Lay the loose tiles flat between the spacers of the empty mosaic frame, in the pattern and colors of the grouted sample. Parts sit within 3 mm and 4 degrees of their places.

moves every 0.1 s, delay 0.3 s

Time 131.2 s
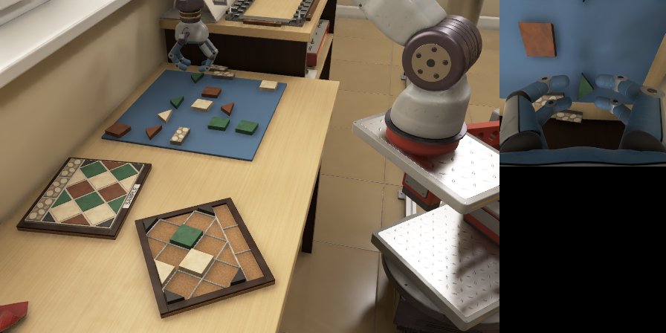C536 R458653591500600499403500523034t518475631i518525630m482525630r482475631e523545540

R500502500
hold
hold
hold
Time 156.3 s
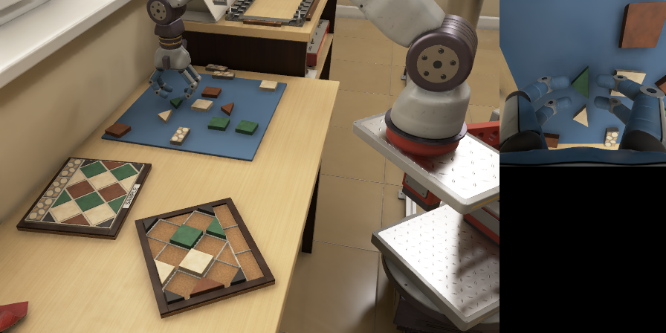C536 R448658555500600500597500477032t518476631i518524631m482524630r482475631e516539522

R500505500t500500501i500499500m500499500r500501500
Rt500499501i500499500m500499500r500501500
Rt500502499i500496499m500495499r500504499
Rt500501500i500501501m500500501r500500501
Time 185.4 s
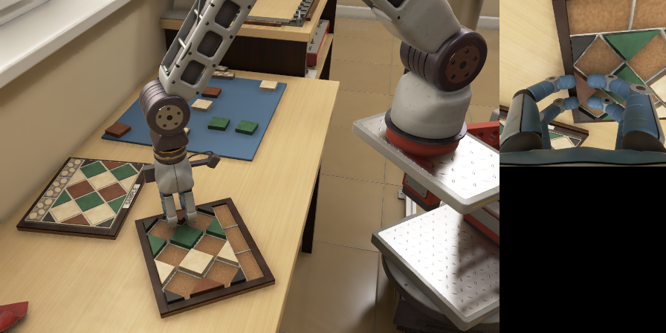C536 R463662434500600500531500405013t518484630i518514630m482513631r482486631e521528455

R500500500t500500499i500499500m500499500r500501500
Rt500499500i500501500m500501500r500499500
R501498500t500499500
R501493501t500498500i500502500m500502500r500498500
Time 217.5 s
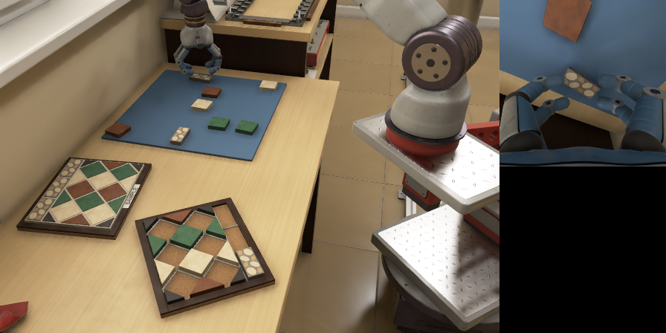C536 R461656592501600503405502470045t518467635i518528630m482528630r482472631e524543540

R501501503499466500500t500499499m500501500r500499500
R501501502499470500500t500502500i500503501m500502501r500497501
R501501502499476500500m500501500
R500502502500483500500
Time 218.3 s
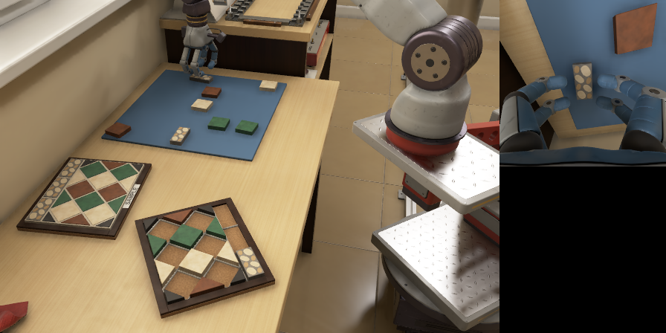C536 R462657594500600500458500409040t518472631i518528631m482528630r482472631e525545542

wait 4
R500504500t500502500i500498500m500498500r500502500
R500508499t500501500i500499500m500499500r500501500
R500511499t500503499i500495498m500495498r500505498
R500510499t500502500i500497500m500498500r500503500
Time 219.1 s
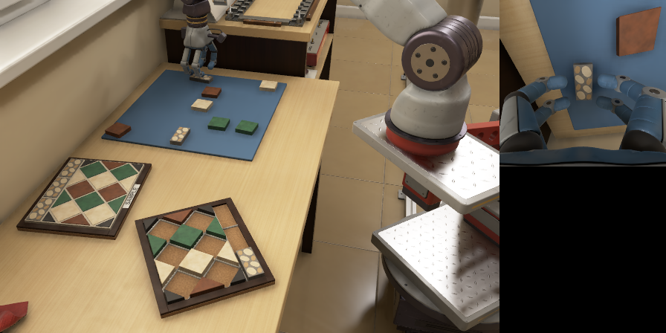C536 R462657594500600500461500408040t518472631i518528631m482528630r482472631e524545542

R500508500i500497499m500497499r500503499
R500505500t500503499i500494499m500494499r500506499
Rt500501500i500500501m500500501r500500501
Rt500501500i500497500m500498500r500502500
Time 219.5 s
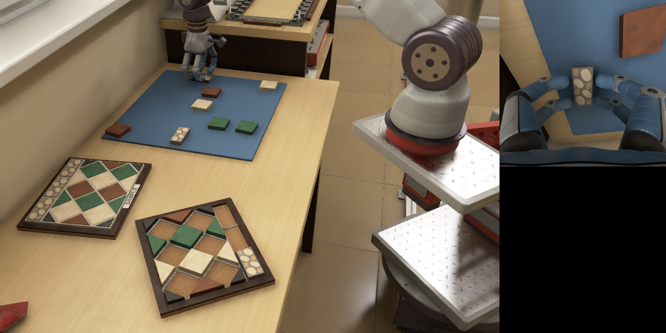C536 R462661593500600500461500408033t518475630i518524630m482524630r482476630e524547543

Rt500499501i500503501m500503501r500497501
hold
Rt500502501i500499501m500499501r500501501
Rt500506500i500496501m500496501r500504501
Rt500506500i500495500m500495500r500505500
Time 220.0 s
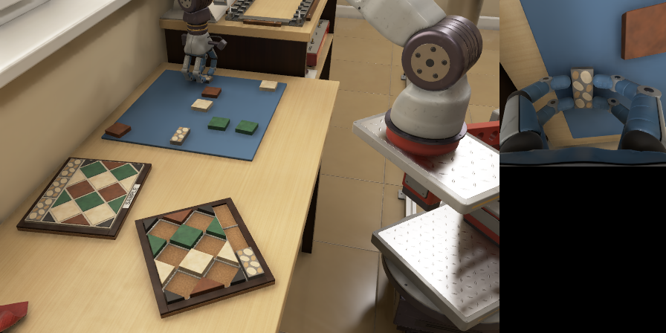C536 R462662593500600500461500408029t518477630i518522630m482522630r482478630e523548543

Rt500502500i500495500m500495500r500505500
Rt500500499i500497499m500498499r500502499
Rt500502497i500494497m500495497r500505497
Rm500494497
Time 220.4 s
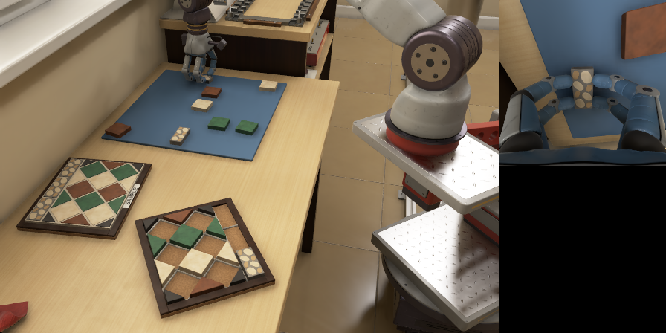C536 R462662593500600500461500408026t518479631i518521631m482521631r482479631e523548543

Rm500495498
Rt500503499r500506498
Ri500495498m500494498
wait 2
R500499500
R500496500
R500490499
R500485497
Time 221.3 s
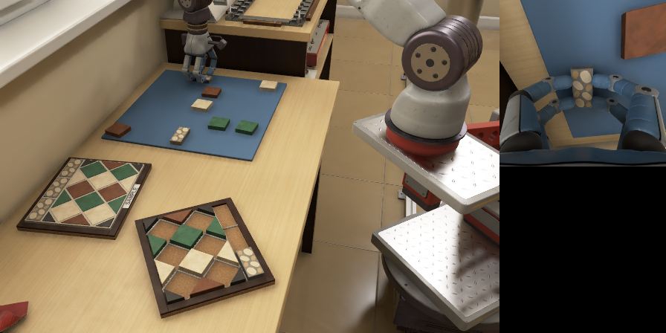C536 R462662593500600500461500408024t518480630i518520631m482520630r482480631e523548543

R501481489500502500500
R503479480500505500500
R505482467500507500500
R507489455499507500500
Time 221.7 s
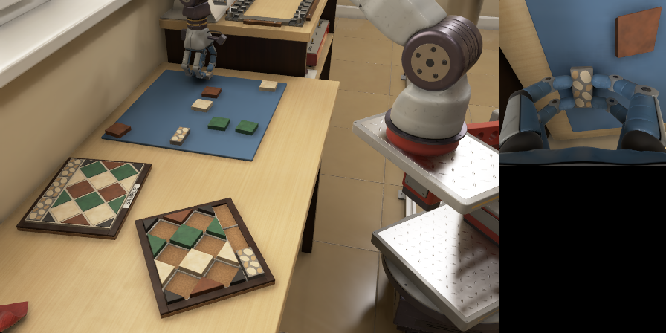C536 R462657592500600500460500408024t518479630i518519631m482520631r482480631e524545542

R508495449499507500500
R508498448500507500500
R508500448500507500500
R508499448500507500500
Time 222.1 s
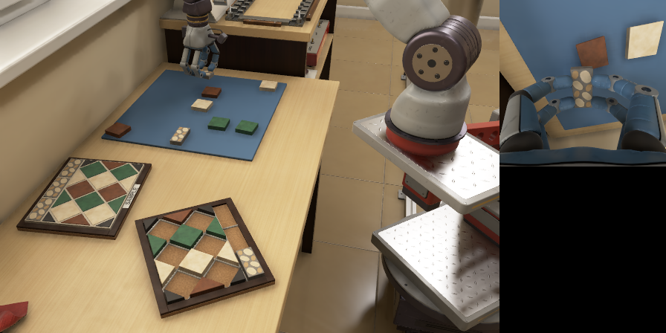C536 R465651576500600500451500413024t518479630i518519631m482520631r482480631e527534534

R509500448500507499500
R508500448499507499500
R508500449499507500500
R508499449500506500500
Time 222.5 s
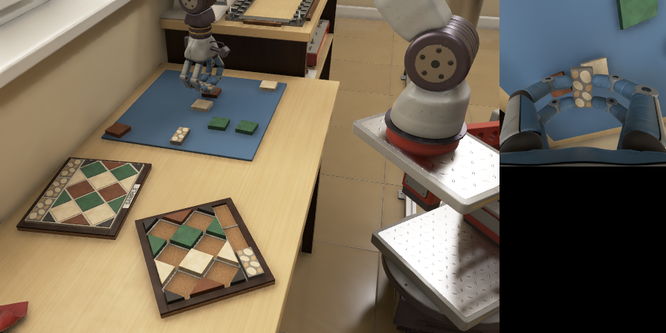C536 R468651554499600501442500418024t518479630i518519631m482520631r482480631e529524522

R508499448500506500500
R508500448499507500500
R509500448499507500500
R508500448500507500500r500507496
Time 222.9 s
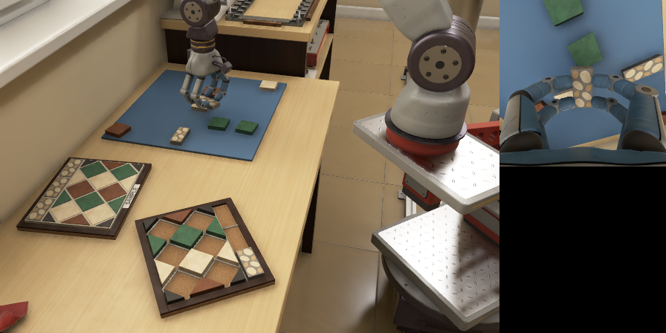C536 R471651531500600501435500424024t518479630i518519631m482520631r482480631e530518510

R508500448500507500500
R508500449499507499500
R508500449499506500500
R508500448500506500500
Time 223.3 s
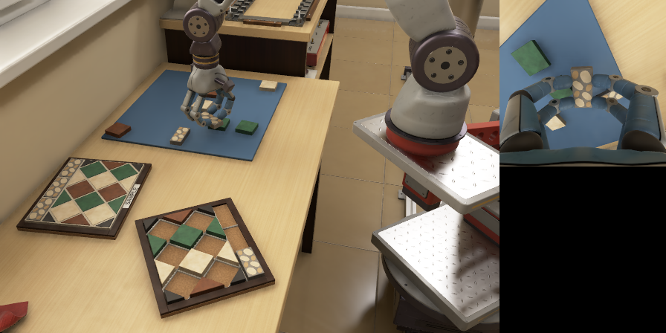C536 R474651511499600501428500431024t518479630i518519631m482520631r482480631e531514498

R509499448500507500500
R508500449499507500500
R508500449499507500500
R508500448499507500500
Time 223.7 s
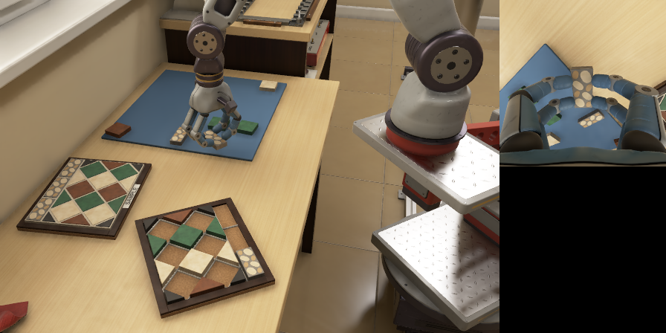C536 R478651486500600501420500440024t518480630i518520631m482520631r482480631e533511486

R508499448500507500500
R508500448500507500500
R508502449499506500500
R507504452499506500500
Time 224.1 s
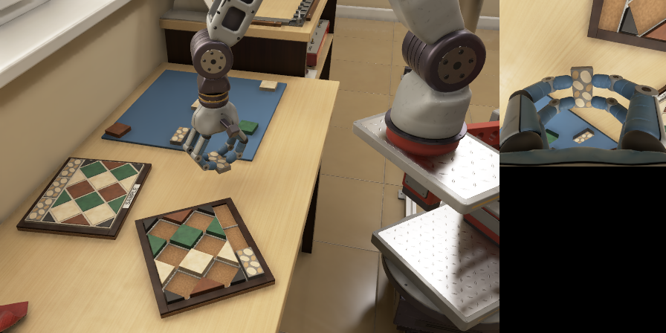C536 R482651463500600500414500449024t518480630i518520631m482520631r482480631e535511474

R506508461499507500500
R505511471499507500500
R502511484500506500500
R501509493500504500500
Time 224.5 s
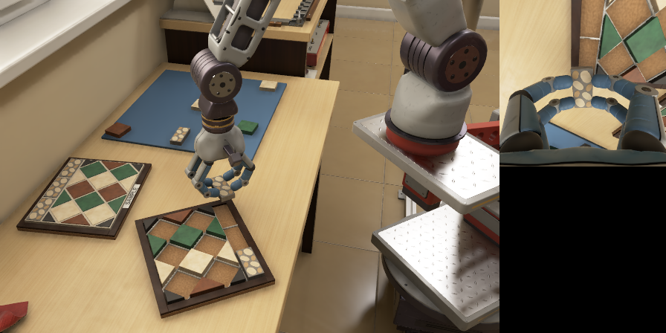C536 R485652442500600501410500457024t518480630i518520631m482520631r482480631e536512462

R500505499
hold
R500500500
hold
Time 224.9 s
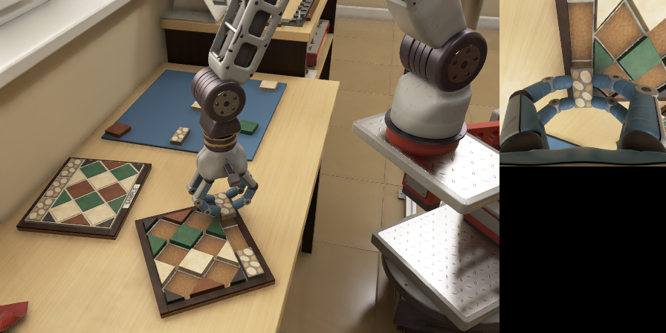C536 R486657436500600500407500464024t518480630i518520631m482520631r482480631e534515456

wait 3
R500503500500501500500
R500507499
R500508499
R500507499
R500506500
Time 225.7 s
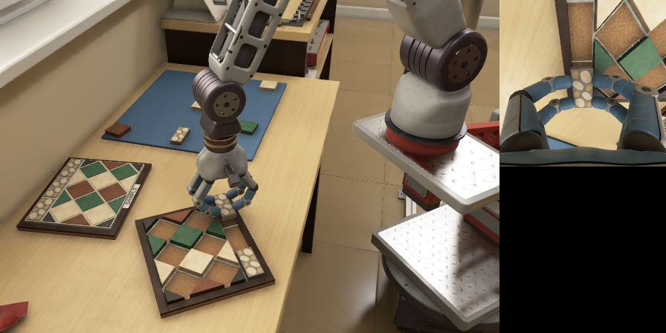C536 R486657436500600500406500465024t518480630i518520631m482520631r482480631e534515456

R500505500
hold
hold
hold
